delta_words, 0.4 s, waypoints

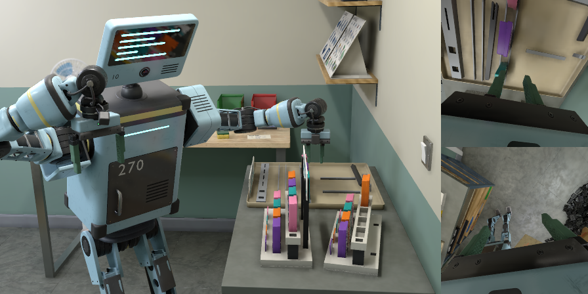R -317 423 1319, -1 100 0, -77 -1 -64, 110. L 354 676 2072, 0 100 1, 99 0 -15, 38. Base. Camera 833, -1 28 96, 100 3 0

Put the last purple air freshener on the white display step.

R right 0 tipaway 0 L left 26 down 18 away 67 ccw 2
